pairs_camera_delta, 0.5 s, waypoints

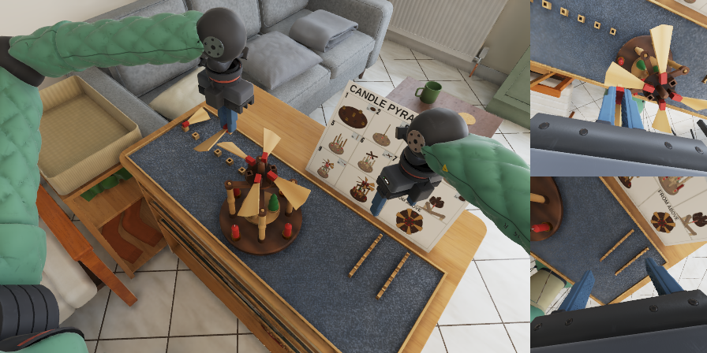R 276 60 691, -1 61 79, 95 -23 19, 80. L -83 -118 728, -3 62 78, 81 48 -35, 11. Camera 1566, 2 -61 -79

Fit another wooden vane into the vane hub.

R: position x=+0 y=+0 z=+0 | L: position x=+43 y=+68 z=-31 rotation rx=-0.7 ry=+21.7 rz=+26.6 grip=-11
